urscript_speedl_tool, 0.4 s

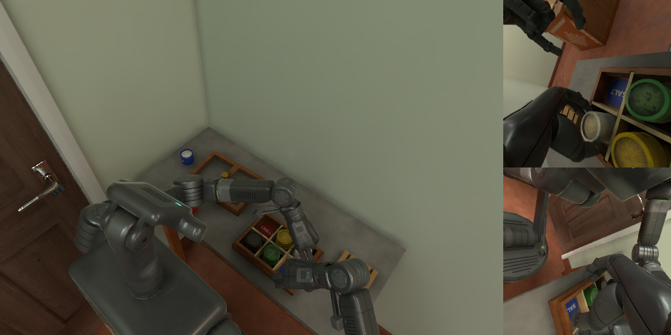R 125 936 369, 3 95 30, -99 0 10, 61, tips 15 8 124, 24 84 125, 6 85 126, -10 40 66, -22 39 60. L 176 1009 510, 29 95 9, -28 0 96, 46, tips 16 -15 124, 24 -76 125, 6 -76 125, -10 -43 56, -22 -42 51. Camera 1072, 1 76 64, 100 -1 0

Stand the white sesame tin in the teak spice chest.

speedl(in_tool([0.000, 0.000, -0.002, 0.00, 0.00, 0.00]), a=5) # right
rq_move(91) # right
set_thumb([0.000, 0.000, 0.000]) # right
set_index([0.000, 0.000, 0.000]) # right
set_middle([0.000, 0.000, 0.000]) # right
set_ring([0.000, 0.000, 0.000]) # right
set_little([0.000, 0.000, 0.000]) # right
speedl(in_tool([0.003, 0.000, 0.007, 0.00, 0.00, 0.00]), a=5) # left
rq_move(169) # left
set_thumb([-0.001, 0.046, 0.007]) # left
set_index([0.003, -0.022, 0.005]) # left
set_middle([0.000, -0.022, 0.006]) # left
set_ring([0.000, 0.000, 0.000]) # left
set_little([0.000, 0.000, 0.000]) # left
